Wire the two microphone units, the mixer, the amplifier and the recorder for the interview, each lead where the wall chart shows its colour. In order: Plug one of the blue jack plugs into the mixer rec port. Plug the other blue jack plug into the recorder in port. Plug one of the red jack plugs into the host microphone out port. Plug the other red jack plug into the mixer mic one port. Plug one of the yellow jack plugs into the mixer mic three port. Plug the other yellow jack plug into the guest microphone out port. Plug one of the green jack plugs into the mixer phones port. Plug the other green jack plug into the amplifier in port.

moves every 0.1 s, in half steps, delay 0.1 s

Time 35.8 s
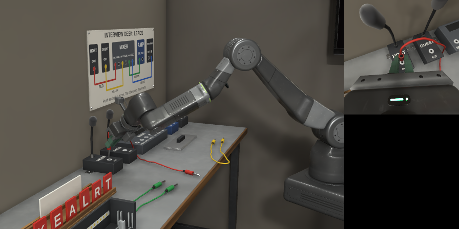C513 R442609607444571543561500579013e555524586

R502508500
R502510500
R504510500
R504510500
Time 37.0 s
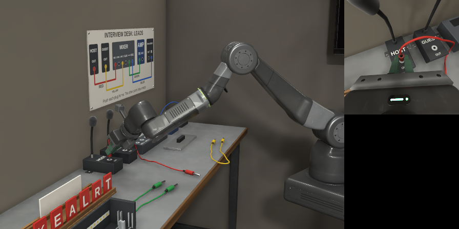C513 R443615607444570544561500579013e553527586

R500520500
R500524500
R500526502
R500520502
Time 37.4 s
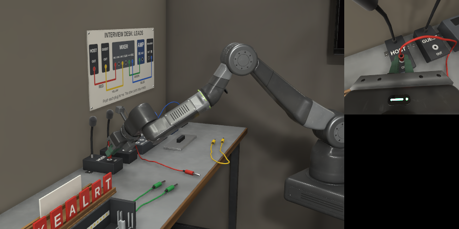C513 R443617607444570544561499579013e552528586

R502516502
hold
hold
R502504500
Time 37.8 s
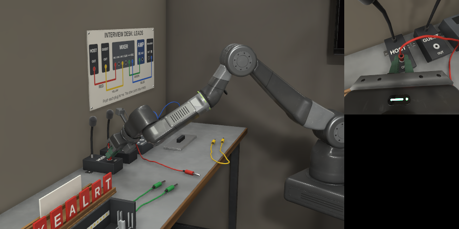C513 R443618607443570544561500579013e552529586

R504494500
R504490500
hold
hold
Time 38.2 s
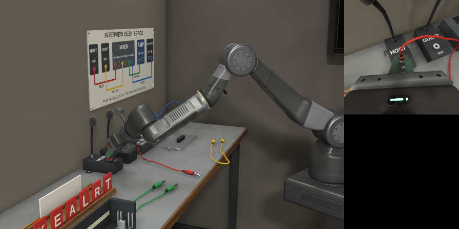C513 R442618607444571543561500579013e552528586

hold
R504496500
hold
hold
hold
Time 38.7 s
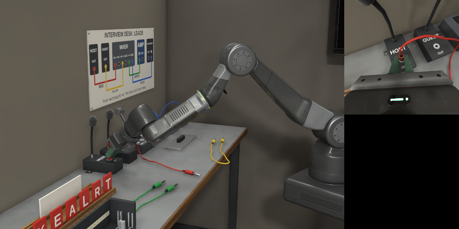C513 R442618607444571543561500579013e552528586

R502498500
hold
hold
hold
R502498500500500500514
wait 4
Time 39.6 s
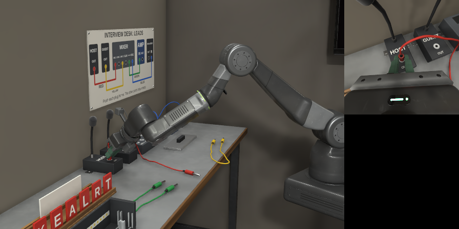C513 R442618607444571543561500579026e552529586

hold
R508494497
R523484486
R540472474498500498500
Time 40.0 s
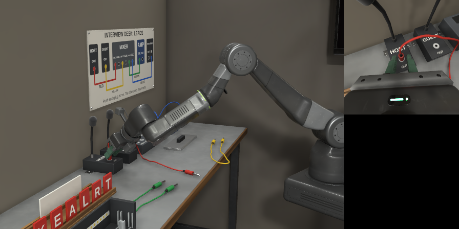C513 R443618607444571543561500579027e553528586

R553468469491500489500
R558468473482502478500
R558468477475502468500
R559468483472500462508
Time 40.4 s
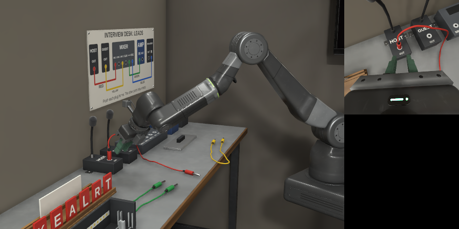C513 R454611600453580536561500579027e560519584

R561470490470500461500
R566470496468500461500
R574472499468500461500
R582476500470500461500
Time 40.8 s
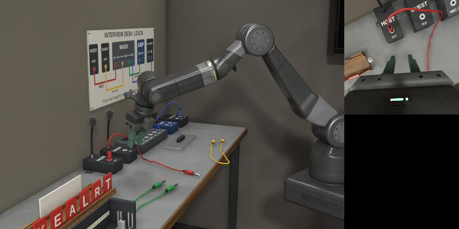C513 R468605598478596516561501579035e565513587

R594484499470502461500
R600490501468502461500
R599498503468500461500
R591502504470500461500
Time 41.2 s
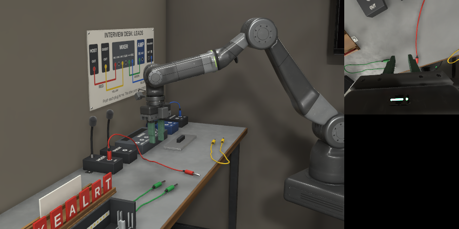C513 R488602598507600493562501578035e569508593

R581506503470500461500
R574510501468500459500
R568516502468500461500
R558520503470500463500
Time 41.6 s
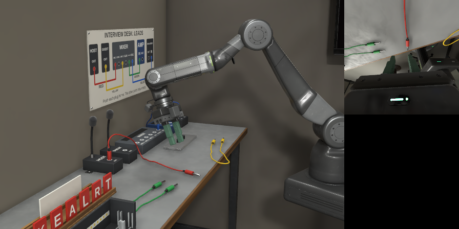C513 R506604599535589471562500578035e568509600

R546528502475500466500
R534534501479500472500
R522534502486502483500
R510528501493500493500
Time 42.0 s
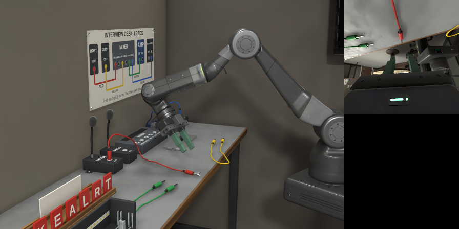C513 R514611599554573457563500578035e560517605

R504516500
hold
hold
R504502500
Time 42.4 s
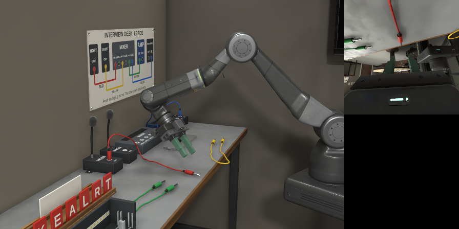C513 R515614599555571456562500578035e558520606

R504520500
R502542500
R502556498
R502558498500498500500
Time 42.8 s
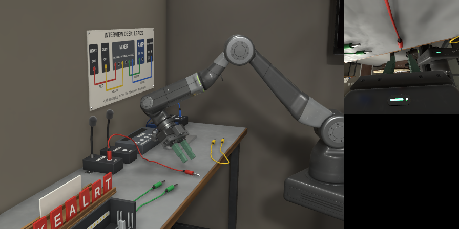C513 R515621599555571456562500578035e556522606

R504546500
R502532500
R502514500
hold
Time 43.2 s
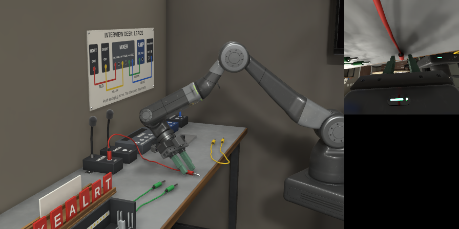C513 R515630599556571456562500579035e552528606

hold
R502498500500500500465
hold
hold
hold
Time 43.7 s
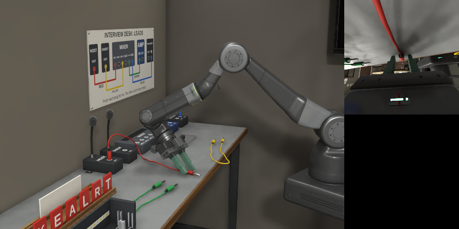C513 R515630599556571456562500579023e551528606

hold
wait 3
R502472502
R499444506500500504500
R491424515505496516500
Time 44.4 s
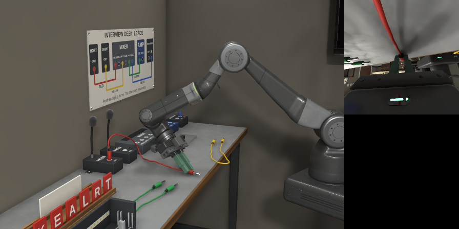C513 R515628599556571456562500579013e552527606

R482412526511490529500
R472412541514488539500
R461424554516486543500
R455440560518486545500
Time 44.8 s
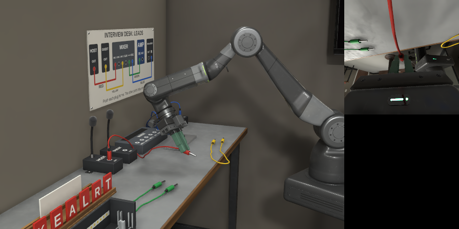C513 R510610605542583465556506582013e563514605

R454454563518486546500
R454466567518486546500
R452476569518486546500
R452486569518484546500
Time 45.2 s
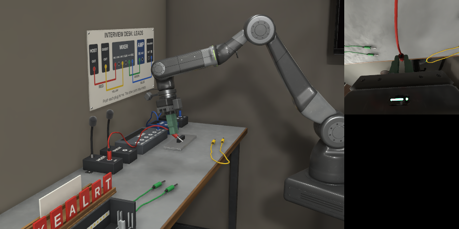C513 R500600619514597480544512589013e573505607

R454494569518486546500
R452498569518486546500
R450498569518486546500
R448500571518486546500
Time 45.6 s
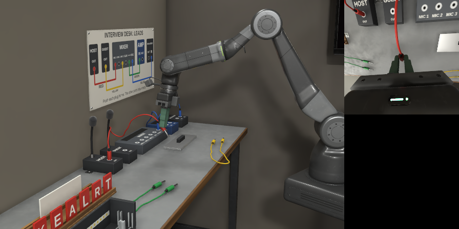C513 R488598634481598493528512595013e579501610

R445500573518486546500
R439502576516486547500
R435508574516486547500
R440526564514488541500
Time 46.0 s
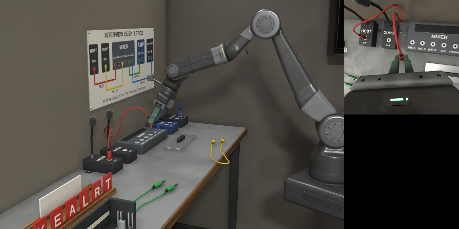C513 R475598650449586501514507599013e579501615

R448540549511492531500
R467542529508496519500
R485536511
R496522502
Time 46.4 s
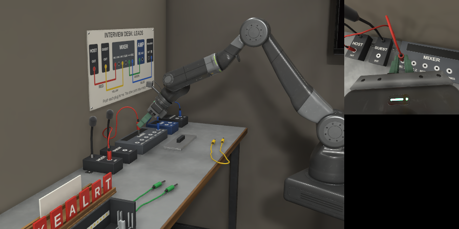C513 R464605661430571504506500600013e572508622

hold
hold
hold
R502500498
R502504498
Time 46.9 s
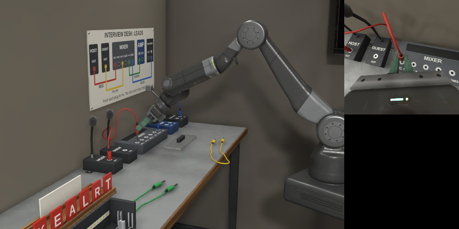C513 R463608661430571504506500600013e570510623

R500506500
R502508500
R502508500
R502508500
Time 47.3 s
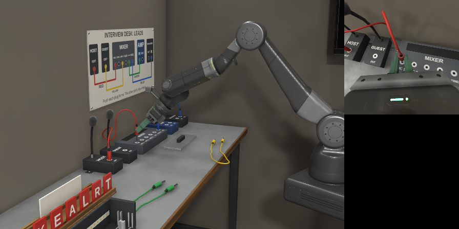C513 R463610661430571504506500600013e569511623

R502508500
R504508500
R504510500
R502512502
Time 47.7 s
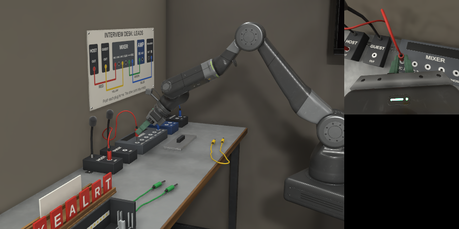C513 R463612661430571504506500600013e568512623

R502510502
R502508502
R502512502
R502514502500500500500
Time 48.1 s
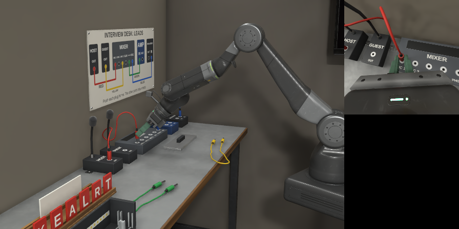C513 R463614661429571504506500600013e567513624

R502512502
R502514500
R502518500
R502520502
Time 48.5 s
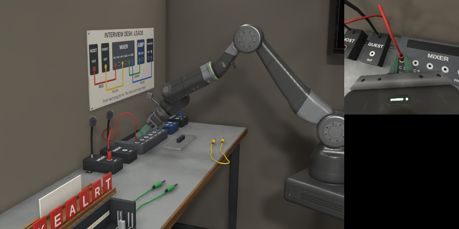C513 R463616661429570504506501600013e567514624

R500524502
R500522502
R502520502
R502520502
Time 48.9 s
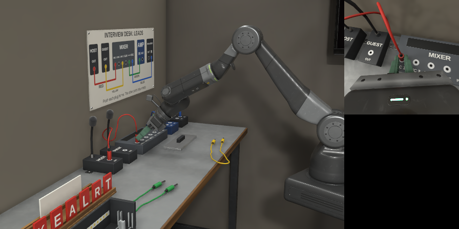C513 R463618661429570504506501600013e566515625

hold
hold
R502504502
R504494502
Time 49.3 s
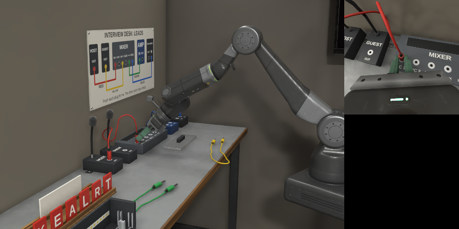C513 R463618661428570504506501600013e566515625

R504492502
hold
hold
R504496500500500500500
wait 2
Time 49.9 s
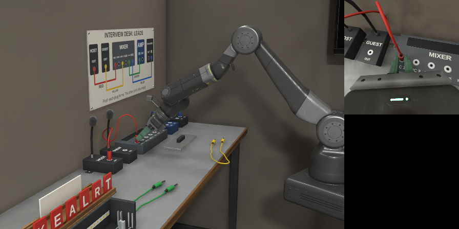C513 R463618661429571504506501600013e566515625

hold
R502498500
hold
hold
hold
R502498500500500500514
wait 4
R504498500
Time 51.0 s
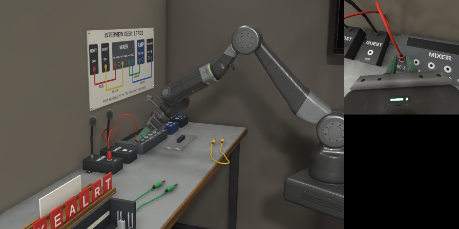C513 R463618661429571504506501600027e566515625

R510494499
R528484499
R550472501502498498500
R567466504507492487500
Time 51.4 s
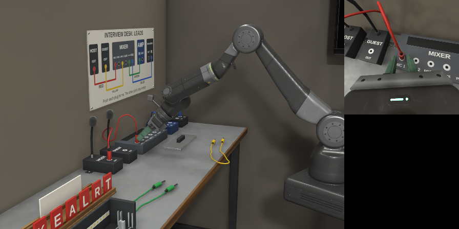C513 R465617661430571504506501600027e568513625

R571466505512486475500
R567468510515482466500
R566466516518478460508
R562468522518476460500
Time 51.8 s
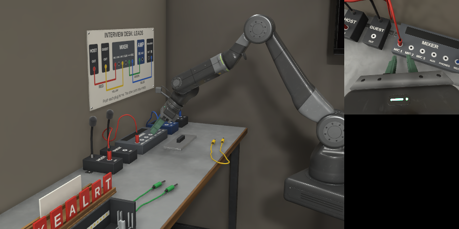C513 R479610662442581503495493600027e577504623

R561468526518474460500
R561472530519470462500
R561476530517468464500
R565482532517466466500
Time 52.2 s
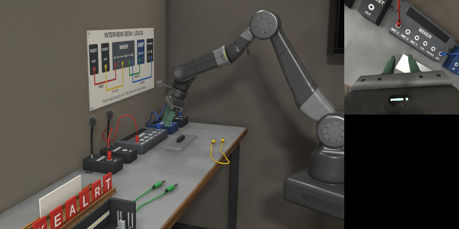C513 R493603668467594506472484594035e581501622

R567488534517464468500
R570492536520464472500
R572496536520462474500
R571498534522462474500
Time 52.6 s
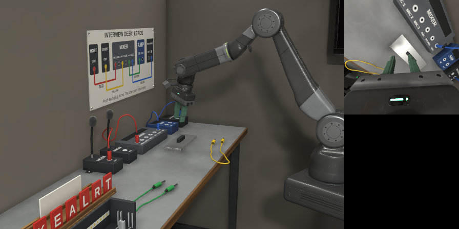C513 R507601675487598513443482580035e584500623

R569500534524464474500
R565502534526466474500
R565506532528468475500
R563510532530470475500
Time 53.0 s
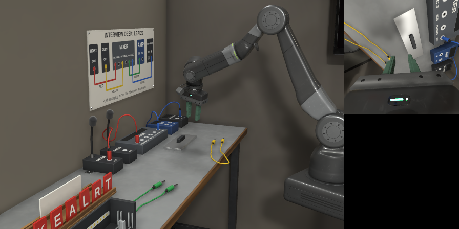C513 R522601683501596529420483557035e588497623

R563512530532474473500
R561518530534476473500
R557522529534476473500
R548530524530480475500
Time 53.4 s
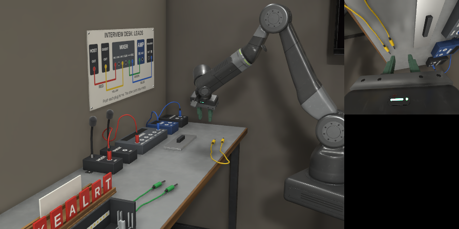C513 R536604690511585552407490535035e589496622

R538536517524484482500
R521538508517490488500
R510532503509496493500
R504518502
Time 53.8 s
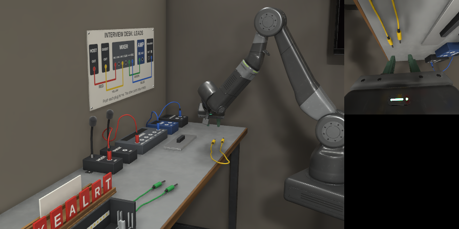C513 R544612694515572568403499523035e585500625

hold
hold
hold
R502520498
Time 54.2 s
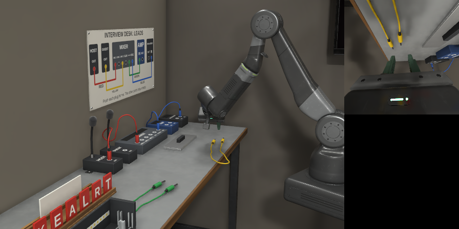C513 R544614694516571569402500522035e583501626

R504544498500502500500
R502556500
R502558500500502500500
R504548498
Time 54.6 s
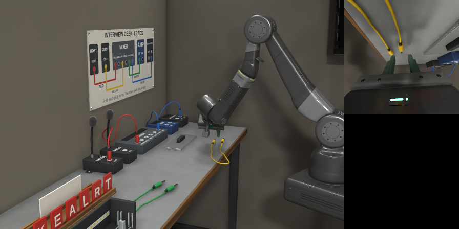C513 R544624694517571569403500523035e578506628

R502532498
R502514500
R502504500
hold
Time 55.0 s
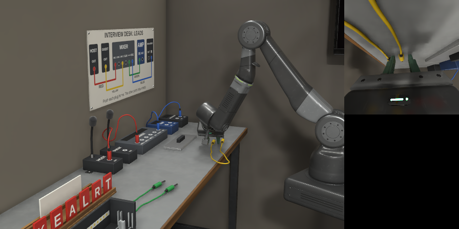C513 R544631694517571569403500524035e573510631

R502498498500500502465
R502498500
R502498500500500500500
hold
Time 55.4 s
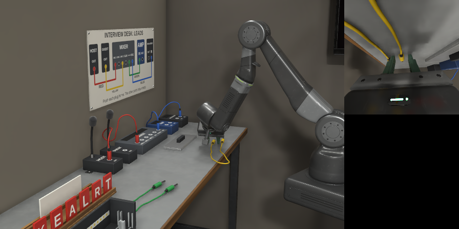C513 R544631694516571569403500524035e573510631

hold
hold
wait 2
R502472500
R498444500498502502500
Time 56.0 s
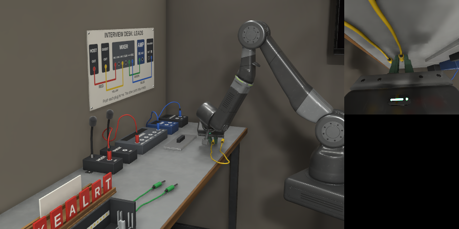C513 R544631694517571569403500524013e573510631

R488426497487510513500
R473418494478518524500
R461420492475524530500
R451430491473526533500
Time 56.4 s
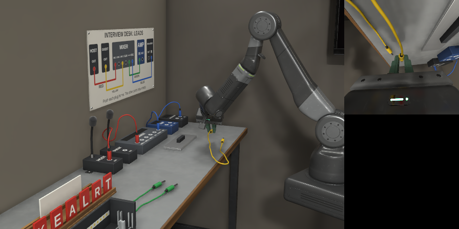C513 R541616693514578561405493531013e583501626

R445442489471526533500
R441454487471526533500
R438464486471526533500
R438472486471524535500
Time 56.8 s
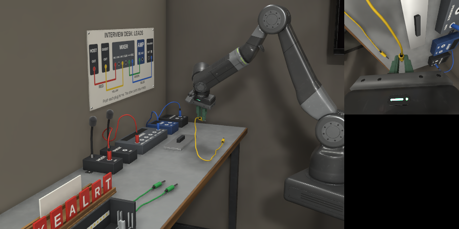C513 R529603691503591541417479552013e589497624

R438480484471524535500
R436486484471526533500
R436494484471526533500
R434498484471526535500
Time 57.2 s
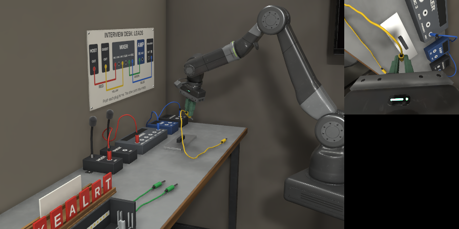C513 R514598688484597521436474572013e588498626

R434496484471526535500
R432498484471524535500
R431498488471524535500
R427498491471526535500
